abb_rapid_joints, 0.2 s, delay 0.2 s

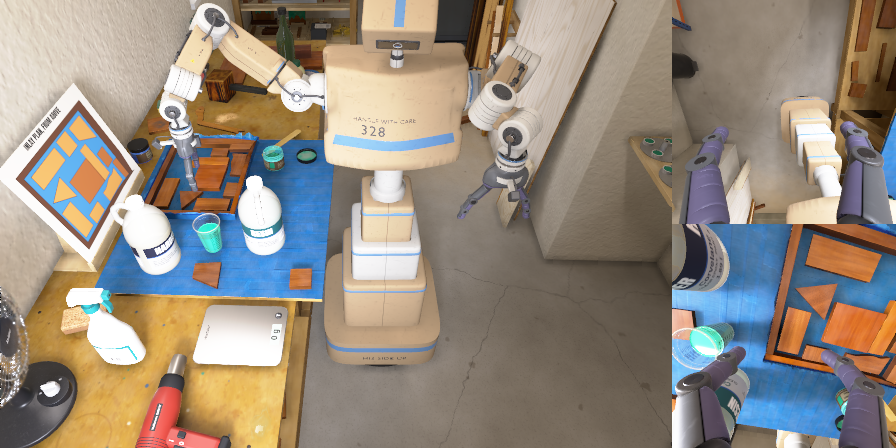R joints 17 132 -34 110 -63 33 -90, 188 -592 174, 0 0 -100, -99 -16 0, 89, tips 0 -53 146, 0 52 147. L joints 135 -5 -147 52 -78 70 -140, 470 199 284, 0 0 -100, 0 -100 0, 126, tips 0 75 146, 0 -74 147. Torso joints 533. Base. Camera 1241 -136 1056, -69 -3 -72, -2 100 -3
T_ROB_R: MoveAbsJ [17.2,132.3,-34.2,110.2,-63.2,32.9,-89.8], vmax, fine, tool0;
T_ROB_R: g_MoveTo 88.6;
T_ROB_R: Set_thumb [0.0,-53.1,145.9];
T_ROB_R: Set_index [0.0,52.0,146.6];
T_ROB_L: MoveAbsJ [135.4,-5.2,-147.1,52.2,-78.0,70.0,-139.8], vmax, fine, tool0;
T_ROB_L: g_MoveTo 126.1;
T_ROB_L: Set_thumb [0.0,74.5,146.0];
T_ROB_L: Set_index [0.0,-74.1,146.5];
Set_torso [533.0];
Set_base [0.0,0.0,0.0];

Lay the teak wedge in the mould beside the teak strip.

T_ROB_R: MoveAbsJ [8.1,134.2,-25.6,108.7,-59.8,36.2,-108.7], vmax, fine, tool0;
T_ROB_R: g_MoveTo 88.9;
T_ROB_R: Set_thumb [0.0,-53.3,145.9];
T_ROB_R: Set_index [0.0,52.1,146.6];
Set_base [0.0,-0.1,0.0];
